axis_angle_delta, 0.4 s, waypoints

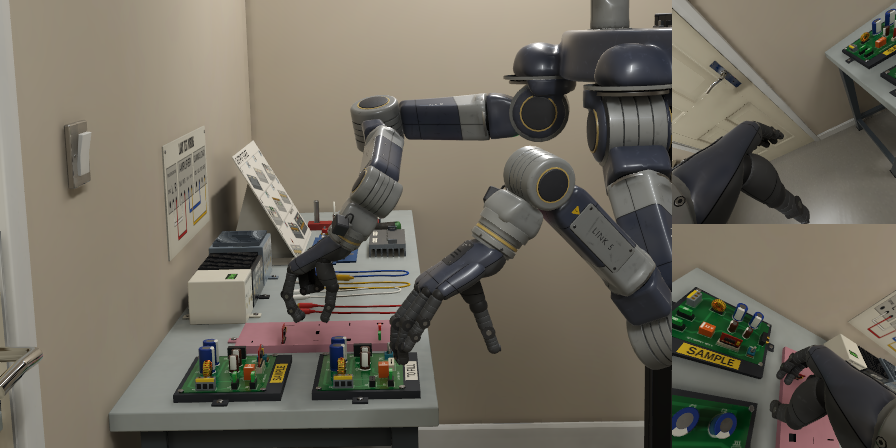R 518 -83 880, 1 0 -100, 89 -45 1, 30, tips 15 24 124, 24 69 125, 6 69 125, -10 40 62, -21 39 58. L 402 430 956, 0 0 -100, -100 0 0, 96, tips 15 12 123, 21 -106 124, 4 -106 125, -13 -107 122, -28 -104 102. Base. Camera 692 1740 1339, -12 -98 -17, -99 13 -3

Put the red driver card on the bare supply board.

right position: 3.6 -6.8 -1.0; rotation: 0.03 0.01 1.00 14.5; gripper: 3.1; thumb: 0.0 -0.1 0.0; index: 0.0 -0.1 0.0; middle: 0.0 0.1 0.0; ring: 0.0 0.0 0.3; little: 0.0 0.0 0.2
left position: 0.0 0.1 0.0; rotation: 0.61 -0.77 -0.16 0.1
base: 0.0 0.0 0.0
